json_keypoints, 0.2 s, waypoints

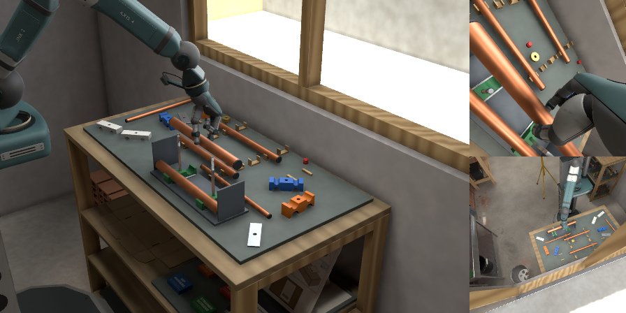R 478 -327 166, -38 -25 -89, 92 2 -40, 11, tips 16 28 124, 16 63 125, 6 45 63. Base. Camera -236 -1500 853, 50 72 -47, 82 -57 -1
{"arm": {"points": [523.3, -296.7, 272.6, 463.5, -326.9, 171.9, 492.2, -326.2, 159.5], "thumb": [15.6, 27.7, 124.0], "index": [16.1, 63.5, 125.4], "middle": [6.3, 44.5, 62.9]}, "base": [0.0, 0.0, 0.000]}

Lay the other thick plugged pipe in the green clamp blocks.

{"arm": {"points": [521.8, -296.0, 243.1, 468.6, -326.8, 139.5, 487.1, -326.3, 131.8], "thumb": [17.3, 47.4, 118.4], "index": [18.3, 45.1, 119.2], "middle": [6.3, 44.6, 62.8]}, "base": [1.1, 0.0, 0.000]}
